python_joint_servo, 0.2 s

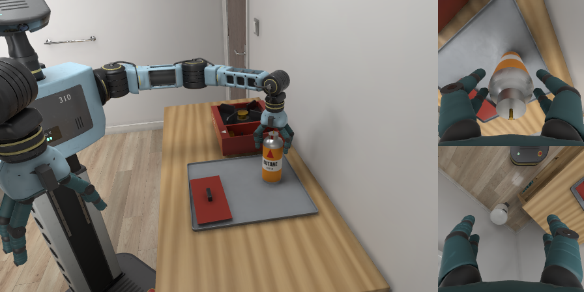R joints 128 33 -114 74 -60 98 126, 529 -209 351, 0 0 -100, 0 100 0, 112, tips 19 -66 131, 19 66 131, -19 66 131, -19 -66 131. L joints 84 57 -80 57 -96 92 11, 552 479 151, 0 0 -100, 98 20 0, 81, tips 18 48 131, 19 -49 131, -19 -48 131, -19 49 131. Torso joints 747. Camera 955 -316 685, -54 67 -52, 80 60 -5
right.servo_j([2.237, 0.581, -1.986, 1.284, -1.045, 1.710, 2.194])
right.gripper.move(0.112)
right.move_thumb(0.019, -0.066, 0.131)
right.move_index(0.019, 0.066, 0.131)
right.move_middle(-0.019, 0.066, 0.131)
right.move_ring(-0.019, -0.066, 0.131)
left.servo_j([1.471, 0.987, -1.395, 0.993, -1.669, 1.613, 0.195])
left.gripper.move(0.081)
left.move_thumb(0.018, 0.048, 0.131)
left.move_index(0.019, -0.049, 0.131)
left.move_middle(-0.019, -0.048, 0.131)
left.move_ring(-0.019, 0.049, 0.131)
torso.move(0.747)

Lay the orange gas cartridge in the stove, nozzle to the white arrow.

right.servo_j([2.236, 0.580, -1.986, 1.281, -1.046, 1.710, 2.192])
left.servo_j([1.511, 0.882, -1.481, 0.972, -1.806, 1.696, 0.219])
left.gripper.move(0.108)
left.move_thumb(0.018, 0.062, 0.131)
left.move_index(0.019, -0.062, 0.131)
left.move_middle(-0.019, -0.062, 0.131)
left.move_ring(-0.019, 0.062, 0.131)
